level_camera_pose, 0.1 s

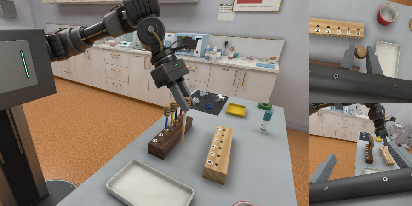R -266 66 243, 52 12 85, 80 -40 -44, 110. L 96 203 442, 49 80 -33, -56 0 -83, 24. Camera 1265, 1 42 91, 100 -3 0
R434517311552512585580460456110 L524551361549580467444500417024

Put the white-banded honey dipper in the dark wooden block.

L512552368549581468446499416000
